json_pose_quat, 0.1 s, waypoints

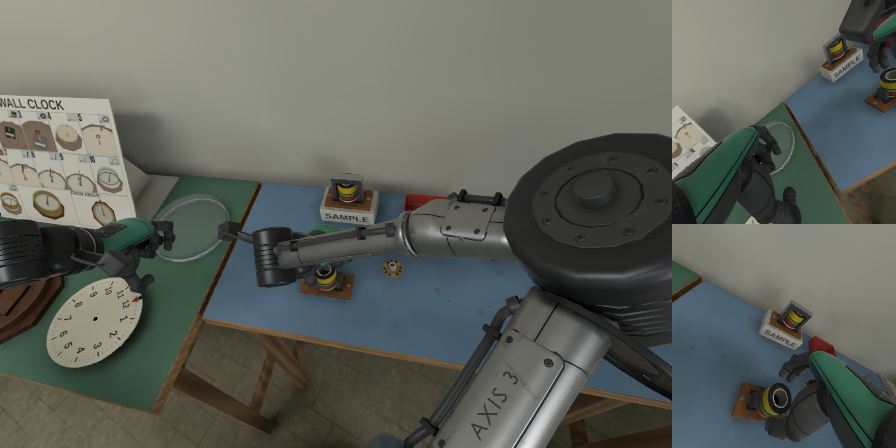R 467 -225 65, 0 2 -100, 84 -54 -1, 58, tips 15 10 125, 24 83 126, 6 84 126, -10 40 63, -21 40 57. L 470 50 130, -1 0 -100, -96 29 1, 31, tips 16 -15 108, 16 -79 108, 6 -44 75, -10 -40 66, -21 -39 60. Base. Camera 136 -278 617, 61 3 -79, -8 -99 -10
{"right": {"position": [0.467, -0.225, 0.065], "rotation": [0.008, -0.879, -0.477, -0.002], "gripper": 0.058, "thumb": [0.015, 0.010, 0.125], "index": [0.024, 0.083, 0.126], "middle": [0.006, 0.084, 0.126], "ring": [-0.010, 0.040, 0.063], "little": [-0.021, 0.040, 0.057]}, "left": {"position": [0.470, 0.050, 0.130], "rotation": [0.003, 0.596, -0.803, -0.003], "gripper": 0.031, "thumb": [0.016, -0.015, 0.108], "index": [0.016, -0.079, 0.108], "middle": [0.006, -0.044, 0.075], "ring": [-0.010, -0.040, 0.066], "little": [-0.021, -0.039, 0.060]}, "base": [0.000, 0.000, 0.000]}

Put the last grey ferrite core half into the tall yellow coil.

{"right": {"position": [0.468, -0.242, 0.084], "rotation": [0.008, -0.879, -0.477, 0.001], "gripper": 0.073, "thumb": [0.015, 0.002, 0.125], "index": [0.024, 0.090, 0.126], "middle": [0.006, 0.091, 0.125], "ring": [-0.010, 0.040, 0.065], "little": [-0.021, 0.040, 0.059]}, "left": {"position": [0.471, 0.050, 0.131], "gripper": 0.030, "thumb": [0.015, -0.015, 0.108], "index": [0.015, -0.079, 0.109], "ring": [-0.010, -0.041, 0.065]}}
